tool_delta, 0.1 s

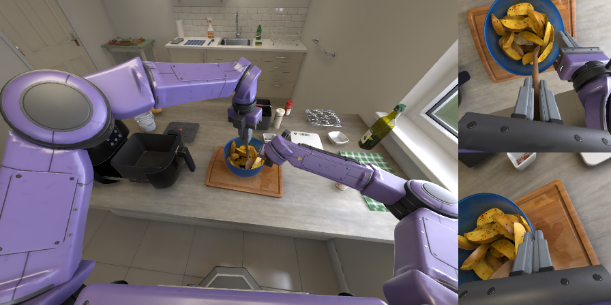R 169 521 438, 7 84 54, 92 17 -37, 4. L 59 368 403, 11 99 3, 84 -8 -53, 11. Base. Head 2 48. Camera 640, 0 74 67, 100 0 0

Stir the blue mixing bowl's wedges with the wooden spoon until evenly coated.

R500500500501500501499 L531506509497512501489 B500500500 E500500
